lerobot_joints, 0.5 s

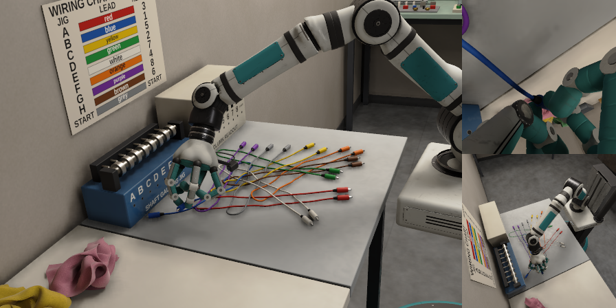R joints -29 35 84 47 53 -92, 576 458 69, -5 63 -77, -6 77 63, 18, tips 0 28 100, 26 -8 108, 11 5 140, -11 5 141, -26 -9 108. Torso joints 544. Camera -70 1227 666, 50 -75 -43, -85 -52 -8
{"j1.pos": -29.4, "j2.pos": 34.9, "j3.pos": 84.2, "j4.pos": 46.7, "j5.pos": 52.7, "j6.pos": -91.8, "grip.pos": 12, "thumb_x.pos": 0.0, "thumb_y.pos": 27.9, "thumb_z.pos": 99.8, "index_x.pos": 25.5, "index_y.pos": -7.9, "index_z.pos": 108.4, "middle_x.pos": 10.9, "middle_y.pos": 4.8, "middle_z.pos": 140.4, "ring_x.pos": -10.7, "ring_y.pos": 5.2, "ring_z.pos": 140.8, "little_x.pos": -26.1, "little_y.pos": -8.7, "little_z.pos": 108.4, "t1.pos": 543.7}

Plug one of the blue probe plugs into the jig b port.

{"j1.pos": -32.2, "j2.pos": 37.5, "j3.pos": 80.6, "j4.pos": 46.9, "j5.pos": 47.9, "j6.pos": -85.4, "grip.pos": 2, "thumb_x.pos": 0.0, "thumb_y.pos": 27.9, "thumb_z.pos": 99.9, "index_x.pos": 25.7, "index_y.pos": -7.9, "index_z.pos": 108.3, "middle_x.pos": -7.0, "middle_y.pos": 2.2, "middle_z.pos": 131.4, "ring_x.pos": 6.5, "ring_y.pos": 2.9, "ring_z.pos": 132.4, "little_x.pos": -26.0, "little_y.pos": -8.6, "little_z.pos": 108.8, "t1.pos": 543.8}
